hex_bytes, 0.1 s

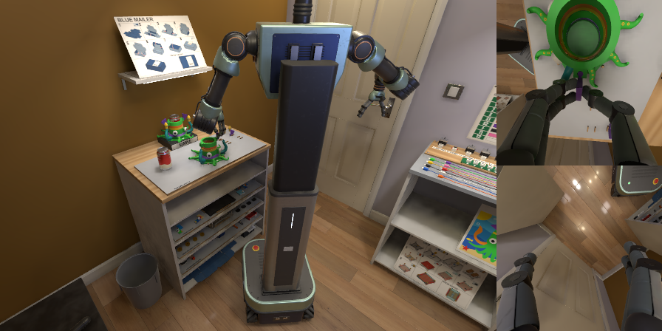R 753 547 1443, 0 100 0, -100 0 -7, 126, tips 0 -75 146, 12 74 147, -12 74 147. L -167 631 1324, 3 100 -3, -72 4 69, 3, tips 0 10 145, 12 -9 146, -12 -10 146. Base. Camera 1625, 1 54 84, 100 -1 0

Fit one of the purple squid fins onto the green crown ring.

800800800800800800000800800800800800800800800800800800800800800800FFF8008478278007C181F8007BA81F800800800
